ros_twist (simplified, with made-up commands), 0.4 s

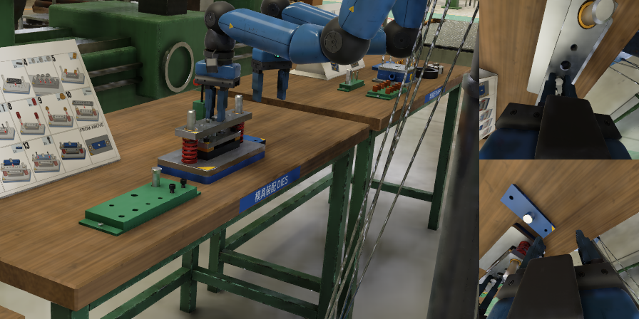R 387 -236 130, -1 0 -100, -77 -64 1, 65. L 486 -10 121, 0 0 -100, -99 17 0, 17. Base. Camera 203 1577 529, 13 -94 -30, -99 -16 7

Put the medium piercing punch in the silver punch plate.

right_twist: {linear: {x: 0.000, y: 0.000, z: 0.000}, angular: {x: 0.00, y: 0.00, z: 0.00}}
right_gripper: {position: 0.065}
left_twist: {linear: {x: 0.000, y: 0.000, z: 0.000}, angular: {x: 0.00, y: 0.00, z: 0.00}}
left_gripper: {position: 0.032}
cmd_vel: {linear: {x: 0.000, y: 0.000}, angular: {z: 0.000}}
